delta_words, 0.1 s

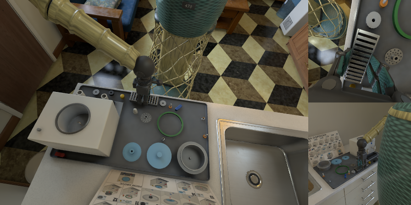R -12 668 380, 0 100 0, -19 0 -98, 53. Base. Camera 708, 5 88 46, 100 -6 0

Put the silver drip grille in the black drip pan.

R left 1 up 4 tipaway 0 close 9 B500500500
